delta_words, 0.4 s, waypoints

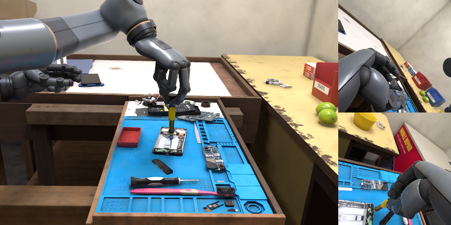R 14 217 654, 6 100 -6, 85 -8 -53, 4, tips 17 35 123, 24 55 125, 6 56 124, -14 43 56. L -231 203 742, 100 6 -5, -6 5 -100, 42, tips 17 -17 124, 26 -76 124, 6 -75 124, -13 -41 66. Camera 353, 1 36 93, 100 -3 0

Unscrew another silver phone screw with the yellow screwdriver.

R left 1 down 1 near 2 cw 25 tipleft 1 close 4t501511497i500494498m500494497r500500500 L right 0 tipaway 0t500500500i500500500m500500500r500500500
